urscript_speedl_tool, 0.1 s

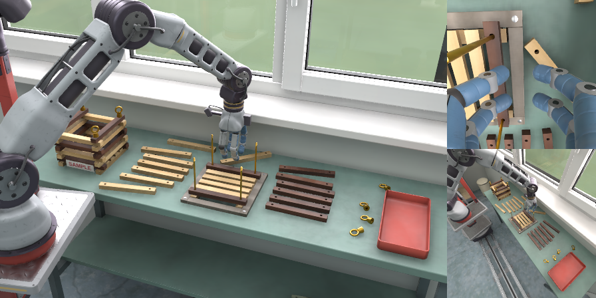R 28 799 1307, 0 100 1, 35 -1 94, 25, tips 18 -20 146, 18 20 146, -18 20 146, -18 -20 146. Base. Camera 1584, 0 52 86, 100 0 0

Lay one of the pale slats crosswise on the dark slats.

speedl(in_tool([0.000, 0.000, 0.000, 0.00, 0.00, 0.00]), a=5)
rq_move(204)
set_thumb([0.000, 0.000, 0.000])
set_index([0.000, 0.000, 0.000])
set_middle([0.000, 0.000, 0.000])
set_ring([0.000, 0.000, 0.000])
set_base([0.000, 0.000, 0.00])
